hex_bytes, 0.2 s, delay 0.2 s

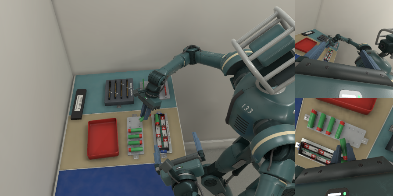R -69 1079 1001, -32 92 -22, -61 -2 79, 17. L 48 733 565, -9 7 99, 94 -32 11, 110. Base. Camera 1996, -3 69 72, 100 5 0

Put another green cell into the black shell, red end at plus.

78479C7D88A57EF670E35800800800800800800000800800800
